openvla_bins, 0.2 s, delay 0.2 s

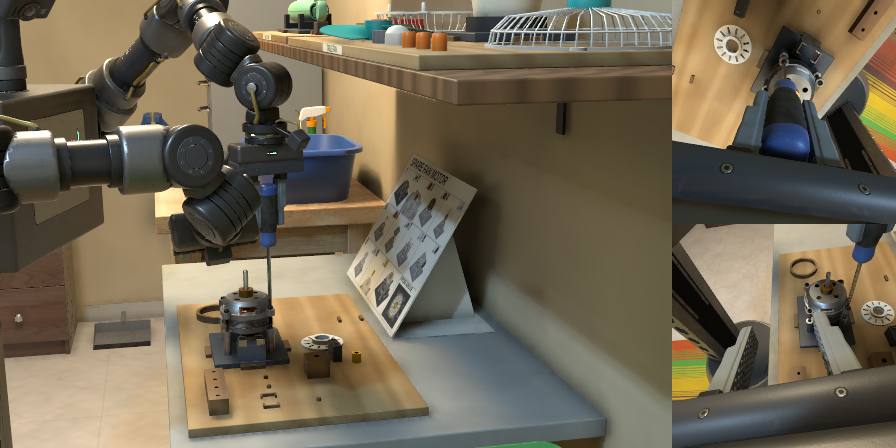R -183 33 1294, -22 27 94, 95 -15 27, 52. L -109 -9 1444, 1 97 22, -88 11 -46, 29. Base. Camera 558, -1 -97 -22

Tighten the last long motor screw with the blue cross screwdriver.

128 128 128 128 128 128 121 128 128 128 129 216 148 1 128 128 128
